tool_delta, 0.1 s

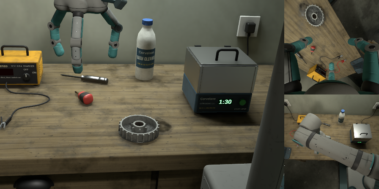R -125 303 823, 0 100 -1, -86 -1 -50, 124, tips 0 -78 179, 60 34 179, -60 34 179. Camera 526, 2 44 90, 100 -6 0

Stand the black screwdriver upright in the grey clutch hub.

R456474508501499487481t500509500i490494500m510494500
